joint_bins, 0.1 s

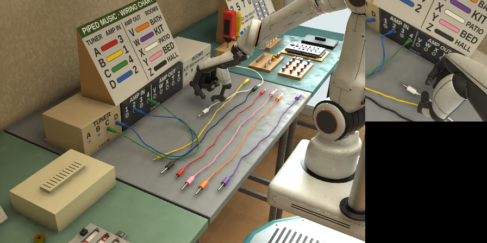R joints 21 -8 135 40 33 -66, 513 -52 34, 0 17 -98, 100 3 1, 7, tips 24 46 154, 25 87 157, 9 61 105, -14 57 94, -30 55 84. Torso joints 317. Base. Camera -146 1181 800, 45 -73 -52, -85 -53 0

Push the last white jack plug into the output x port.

123 127 133 132 118 135 14 128 128 128 128 128 128 128 128 128 128 128 128 128 128 128 128 128 128 128
